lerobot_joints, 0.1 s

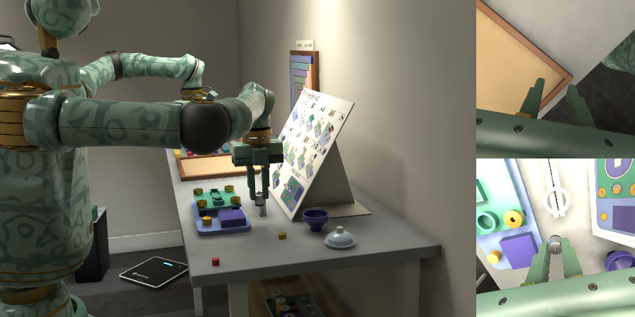R joints 98 21 -87 87 121 -111 13, 546 -73 70, 0 -1 -100, 100 -1 0, 18. L joints 138 72 -123 118 131 -103 13, 443 353 130, 1 0 -100, -89 -46 -1, 34. Torso joints 223. Base. Camera 324 -1183 414, 15 96 -22, 98 -17 -5
{"right_j1.pos": 98.3, "right_j2.pos": 20.7, "right_j3.pos": -87.0, "right_j4.pos": 87.3, "right_j5.pos": 121.3, "right_j6.pos": -111.4, "right_j7.pos": 13.4, "right_grip.pos": 17, "left_j1.pos": 137.8, "left_j2.pos": 71.6, "left_j3.pos": -122.7, "left_j4.pos": 118.5, "left_j5.pos": 130.8, "left_j6.pos": -102.6, "left_j7.pos": 12.9, "left_grip.pos": 31, "t1.pos": 223.3, "forward.pos": 0.0, "left.pos": 0.0, "turn_left.pos": 0.0}

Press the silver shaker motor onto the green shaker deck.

{"right_j1.pos": 102.7, "right_j2.pos": 19.9, "right_j3.pos": -88.3, "right_j4.pos": 93.4, "right_j5.pos": 126.3, "right_j6.pos": -112.3, "right_j7.pos": 20.9, "right_grip.pos": 0, "left_j1.pos": 137.7, "left_j2.pos": 71.7, "left_j3.pos": -122.7, "left_j4.pos": 118.5, "left_j5.pos": 130.8, "left_j6.pos": -102.6, "left_j7.pos": 12.9, "left_grip.pos": 31, "t1.pos": 223.3, "forward.pos": 0.1, "left.pos": -0.1, "turn_left.pos": 0.0}
